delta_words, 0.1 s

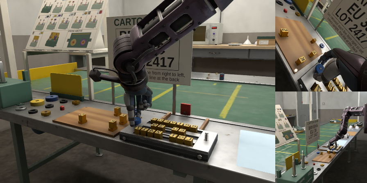R -13 210 543, 0 100 0, 19 0 98, 33, tips 12 16 105, 20 62 106, 6 62 105, -8 34 55, -18 33 50. Base. Camera 242, 0 24 97, 100 1 0

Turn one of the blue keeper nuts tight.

R right 4 down 1 near 1 ccw 18 open 1t500500500i500500500m500500500r500500500l500500500
